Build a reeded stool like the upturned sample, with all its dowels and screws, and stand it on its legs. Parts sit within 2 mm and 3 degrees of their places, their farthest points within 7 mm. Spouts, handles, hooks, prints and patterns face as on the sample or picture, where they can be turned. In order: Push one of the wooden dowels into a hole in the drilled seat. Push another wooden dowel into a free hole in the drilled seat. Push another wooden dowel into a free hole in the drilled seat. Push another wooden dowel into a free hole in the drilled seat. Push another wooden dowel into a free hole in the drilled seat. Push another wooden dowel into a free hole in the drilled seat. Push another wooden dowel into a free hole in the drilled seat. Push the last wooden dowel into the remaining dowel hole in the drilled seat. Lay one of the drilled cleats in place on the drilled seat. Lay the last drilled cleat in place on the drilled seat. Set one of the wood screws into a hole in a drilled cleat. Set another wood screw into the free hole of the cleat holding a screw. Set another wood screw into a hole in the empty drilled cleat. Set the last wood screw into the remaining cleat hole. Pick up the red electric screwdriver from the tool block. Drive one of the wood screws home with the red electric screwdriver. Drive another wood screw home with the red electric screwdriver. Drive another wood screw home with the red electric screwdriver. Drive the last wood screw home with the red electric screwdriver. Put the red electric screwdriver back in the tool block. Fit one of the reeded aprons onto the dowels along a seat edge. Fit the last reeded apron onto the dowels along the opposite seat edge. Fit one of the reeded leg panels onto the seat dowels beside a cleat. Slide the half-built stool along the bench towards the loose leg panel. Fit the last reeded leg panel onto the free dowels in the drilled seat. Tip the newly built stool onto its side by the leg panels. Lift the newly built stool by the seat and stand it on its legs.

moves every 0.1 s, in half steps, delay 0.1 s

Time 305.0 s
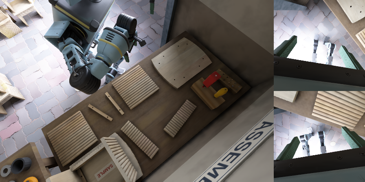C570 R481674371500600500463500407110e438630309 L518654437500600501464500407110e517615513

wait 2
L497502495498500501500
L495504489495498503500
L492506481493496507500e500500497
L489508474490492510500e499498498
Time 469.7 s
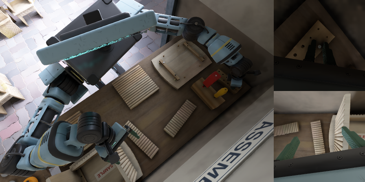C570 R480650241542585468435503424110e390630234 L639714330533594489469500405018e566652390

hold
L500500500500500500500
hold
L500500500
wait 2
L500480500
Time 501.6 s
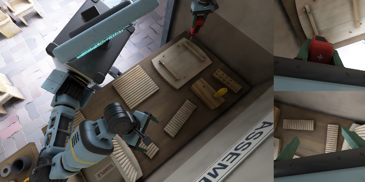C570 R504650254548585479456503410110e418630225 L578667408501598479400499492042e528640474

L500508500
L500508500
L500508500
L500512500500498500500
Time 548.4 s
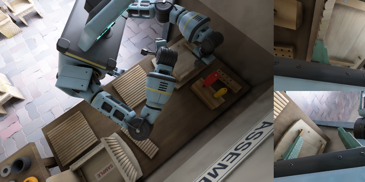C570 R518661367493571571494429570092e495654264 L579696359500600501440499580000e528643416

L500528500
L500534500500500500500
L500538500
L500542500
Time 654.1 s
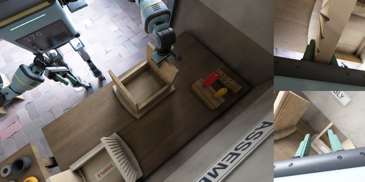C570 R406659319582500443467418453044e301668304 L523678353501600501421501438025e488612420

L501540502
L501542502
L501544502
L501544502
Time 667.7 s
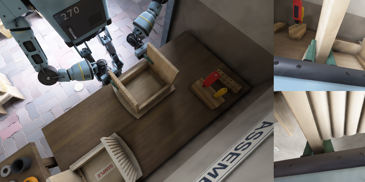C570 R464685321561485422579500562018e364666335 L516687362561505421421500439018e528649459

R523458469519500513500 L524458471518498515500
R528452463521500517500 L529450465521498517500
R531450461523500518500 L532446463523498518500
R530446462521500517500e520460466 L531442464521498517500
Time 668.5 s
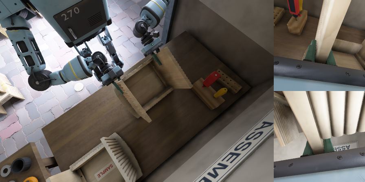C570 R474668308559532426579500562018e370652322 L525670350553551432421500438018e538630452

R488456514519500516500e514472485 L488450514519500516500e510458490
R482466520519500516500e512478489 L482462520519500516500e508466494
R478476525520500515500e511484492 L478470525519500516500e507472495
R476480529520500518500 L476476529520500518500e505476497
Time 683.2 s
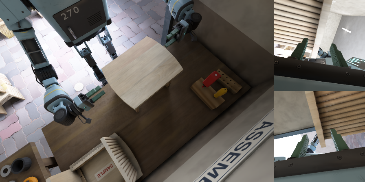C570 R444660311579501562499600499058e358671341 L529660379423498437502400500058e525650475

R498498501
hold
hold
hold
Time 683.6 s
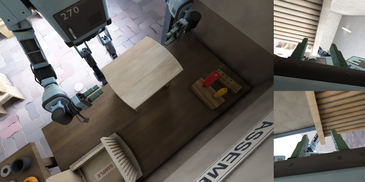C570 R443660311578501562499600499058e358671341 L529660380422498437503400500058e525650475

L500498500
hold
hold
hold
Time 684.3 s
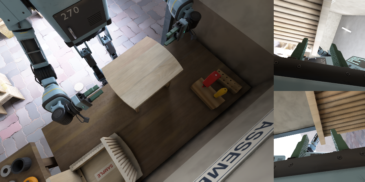C570 R443660311578501562499600499058e358671341 L529660380422498437503400500058e525650475

done
